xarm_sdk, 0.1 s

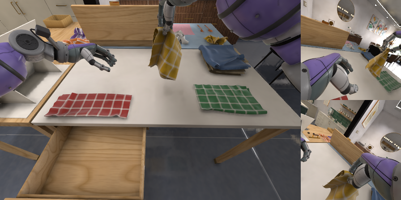R 616 -47 1101, 22 6 -97, 93 28 23, 1, tips 15 42 122, 21 57 125, 4 57 125, -13 53 121. L 576 156 996, -15 -80 -58, -98 18 0, 42, tips 15 -18 124, 21 -75 125, 4 -76 125, -13 -75 122. Base. Head 0 50. Camera 179 0 1252, 64 0 -77, 0 -100 0
right.set_servo_cartesian([615.5, -47.3, 1100.6, 166.8, 0.2, 106.7])
right.set_gripper_position(5)
right.move_thumb(14.5, 41.8, 122.1)
right.move_index(21.2, 57.3, 125.3)
right.move_middle(3.9, 57.4, 124.6)
right.move_ring(-12.9, 53.0, 121.3)
left.set_servo_cartesian([575.5, 155.7, 996.4, 179.8, -54.5, -100.4])
left.set_gripper_position(372)
left.move_thumb(15.2, -18.3, 124.2)
left.move_index(21.3, -74.9, 125.1)
left.move_middle(4.1, -75.5, 125.1)
left.move_ring(-12.7, -75.5, 122.0)
base.move(0.0, 0.0, 0.0)
head.move(-0.1, 50.0)

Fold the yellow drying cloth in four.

right.set_servo_cartesian([617.9, -46.7, 1106.7, 165.8, 0.4, 99.7])
right.set_gripper_position(0)
right.move_thumb(16.4, 53.0, 117.9)
right.move_index(20.4, 46.7, 121.3)
right.move_middle(4.1, 53.2, 122.7)
right.move_ring(-12.8, 53.2, 122.1)
left.set_servo_cartesian([579.0, 154.4, 999.4, 179.2, -62.7, -97.0])
left.set_gripper_position(385)
left.move_thumb(15.3, -18.0, 124.2)
left.move_index(21.3, -76.9, 125.0)
left.move_middle(4.1, -76.5, 125.1)
left.move_ring(-12.7, -77.5, 122.0)
head.move(0.0, 49.8)
